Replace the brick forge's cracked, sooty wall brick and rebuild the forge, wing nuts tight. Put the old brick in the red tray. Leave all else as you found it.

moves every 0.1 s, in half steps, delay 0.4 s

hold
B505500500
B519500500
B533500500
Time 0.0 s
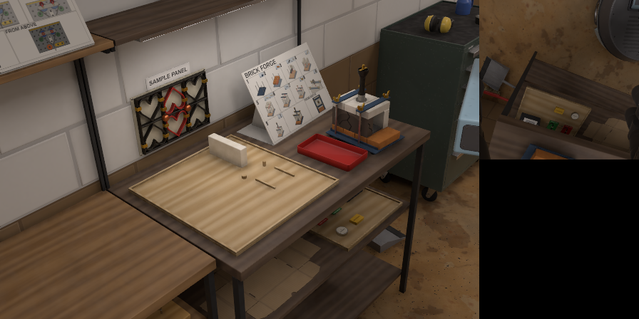C531 R708710662500600499458499409152t500408676i530590678m500590678r470590678e673533637

B539500500
B535500500
B522500500
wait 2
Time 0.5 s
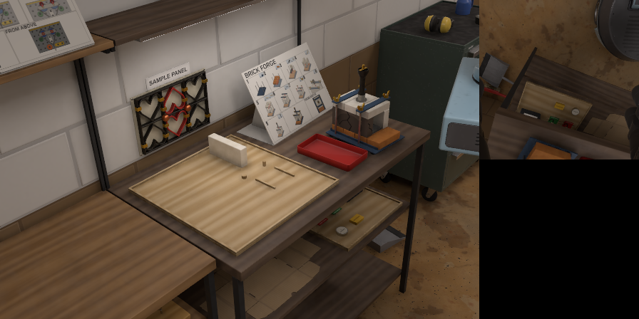C531 R699710666500600499458499409152t500408676i530590678m500590678r470590678e667533640

hold
hold
hold
hold
hold
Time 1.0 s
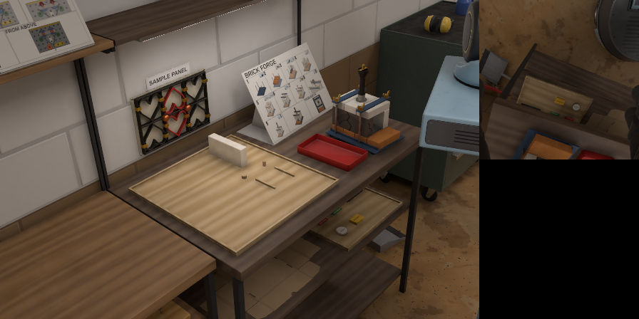C531 R692710669500600499458499409152t500408676i530590678m500590678r470590678e657533644

Ri500502499r500502499
Ri500511495r500511495
Ri500517491r500517491
Ri500523487r500523487
Ri500521487r500521487
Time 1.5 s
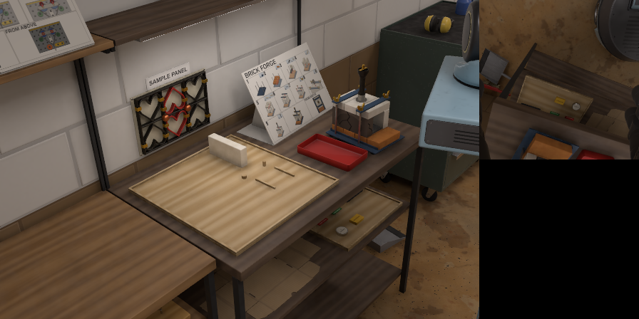C531 R692710670500600499458499409152t500408676i530590678m500590678r470590678e657533644

Ri500519487r500519487
Ri500512491r500512491
hold
hold
R500500500500482500500t500504500m500497500
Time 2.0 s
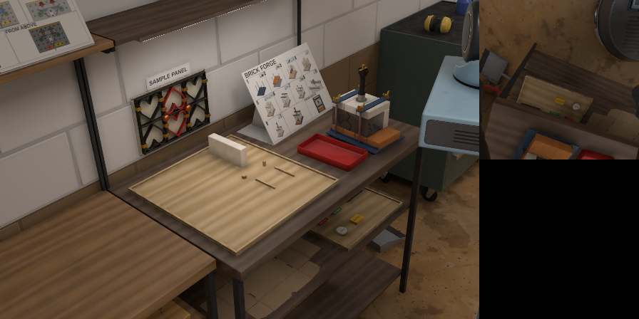C531 R692710670500600499458499409152t500407676i530616664m500590678r470616664e657533644

R500500500500462500500t500507500m500493500
R500500500500442500500t500510500m500490500
R498498501500426500500t500510500m500490500
R498498501500410500500t500510499m500490499
R496498500500400500500t500508499m500490499
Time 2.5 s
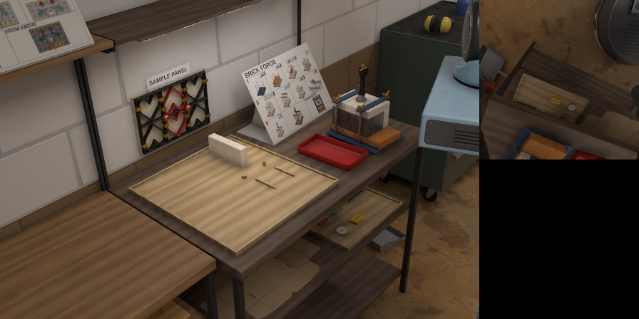C531 R692710670500600499467499406152t500409676i530624658m500588678r470624658e658533644

R494498501500396500500t500507500m500489500e537494481
R493498504502396499500t500506500m500489500
R490498506502396499500t500507500m500489500
R485498506500396500500t500507500m500489500
R483496507499398498500t500508500m500489500
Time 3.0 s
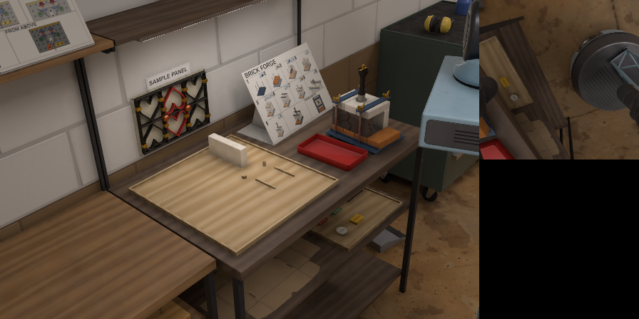C531 R691710670500600499546499411125t500424676i530624658m500572678r470624658e665532641

R483496510500398500500t500508500m500488500e525496488
R478496510500396500500t500509500m500488500e530498488
R476496511500396500500t500509500m500488500e524500489
R471496514500396500500t500509499m500495500e519500489
R468494516500396500500t500509500m500495500e520500491
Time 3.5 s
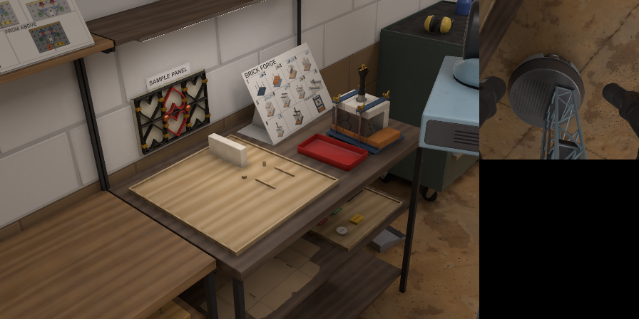C531 R687709672501600500600499492100t500433676i530624658m500556678r470624658e672530637

R464492518500398500500t500509500m500496500e522502490
R461494520502398499500t500509500e525504491
R456494520502396499500t500511500
R455492521500396500500t500502500m500495500
R452490525500398500500t500510499i500498502m500482497r500498502
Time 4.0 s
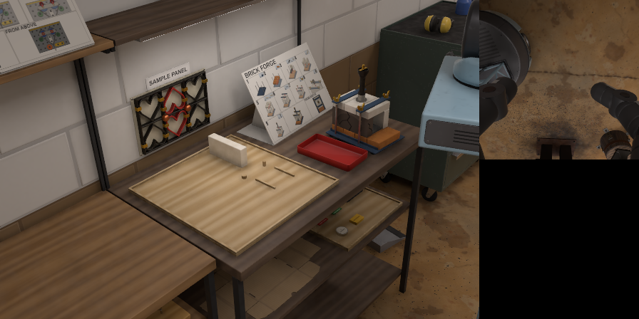C531 R680708676501600501560499580076t500444676i530624658m500544678r470624658e678530635

R449490527501398502500t500501500i500501499m500501500r500501499e537518493
R444490527501398502500t500504500m500504500e541524495
R447490528501400502500e540528498
R445490529501402502500i500502498r500502498e536532502
R443492530501404502500e532536507
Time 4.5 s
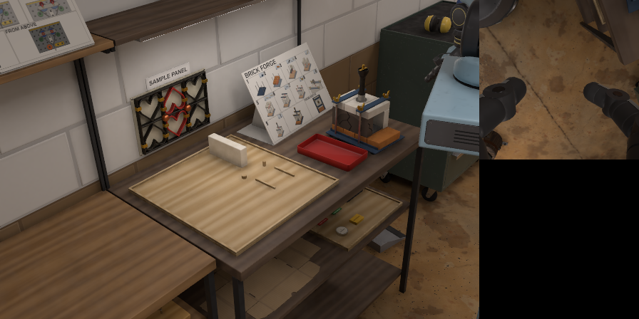C531 R668706682499600502465498594055t500455676i530623659m500532677r470623659e684532633

R443492530501408502500e527538510
R442490531501410502500e521540513
R441490529501412502500i500503497r500503497e516542516
R440490532501414502500e507540521
R436490532500424500500e486530529
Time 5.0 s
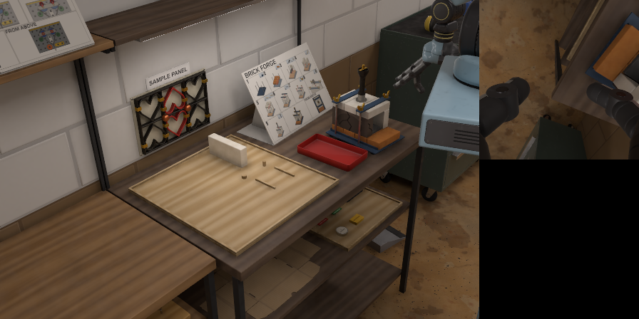C531 R652703690497600500403497526060t500457676i530623659m500540678r470623659e694540633

R435488535500440500500e462514534
R436490532501458502500e458508531
R441490529501476502500
R447490528499488503500
R450490526
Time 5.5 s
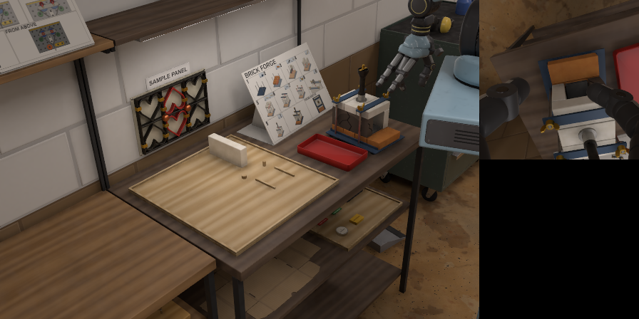C531 R636701699496600497414496449060t500457676i530622659m500540678r470622659e696550638

R456492523500498500500
R462492517
R471494514e486512512
R481496511e495510507
R491498505e496504505
